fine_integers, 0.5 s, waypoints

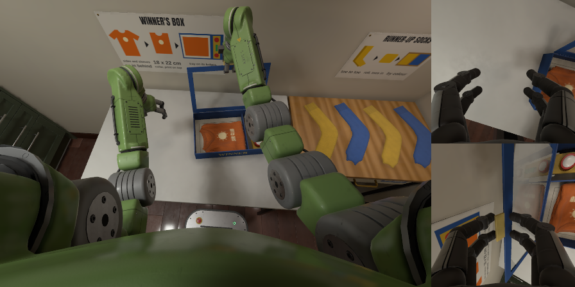R 749 -9 297, 42 6 -91, -90 -14 -42, 23, tips 18 -20 146, 18 19 146, -18 20 146, -18 -19 146. L 515 309 210, 20 7 -98, 34 -94 1, 80, tips 19 48 147, 18 -48 147, -18 -48 146, -18 48 147. Base. Camera 97 6 835, 44 3 -90, 7 -100 0
74910,-853,29698,-21153,18110,-4047,2317,1820,-2044,14611,1842,1873,14603,-1843,1968,14598,-1842,-1850,14608,51493,30909,20958,-30473,-5392,-3275,8005,1874,4823,14653,1842,-4782,14676,-1842,-4753,14643,-1842,4779,14662,0,0,0

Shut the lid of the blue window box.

74822,-875,29533,-21151,18121,-4043,1079,1820,-1373,14465,1842,955,14365,-1842,1061,14427,-1842,-834,14370,51493,30914,20955,-30473,-5392,-3276,8056,1873,4842,14652,1842,-4820,14674,-1842,-4752,14642,-1842,4816,14661,-15,-6,-1
